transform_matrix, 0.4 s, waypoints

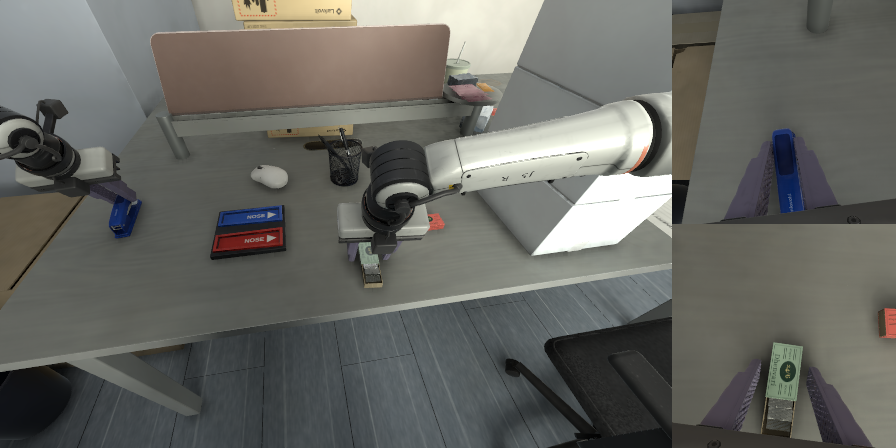R 475 -85 15, 32 0 -95, 0 -100 0, 57. L 640 458 45, 50 12 -86, 23 -97 0, 26. Base. Head -3 46. Camera 151 -4 435, 70 -4 -72, -5 -100 0
right matrix: 0.946 0.005 0.324 0.475 0.004 -1.000 0.003 -0.085 0.324 -0.002 -0.946 0.015; gripper: 0.057
left matrix: 0.835 0.229 0.501 0.640 0.195 -0.973 0.121 0.458 0.515 -0.004 -0.857 0.045; gripper: 0.026
base: 0.000 0.000 0.000
head: -0.050 0.798

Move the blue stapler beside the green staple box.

right matrix: 0.942 0.156 0.297 0.463 0.132 -0.986 0.100 -0.083 0.309 -0.055 -0.950 0.045
left matrix: 0.851 0.119 0.511 0.630 0.100 -0.993 0.065 0.430 0.515 -0.004 -0.857 0.082; gripper: 0.024
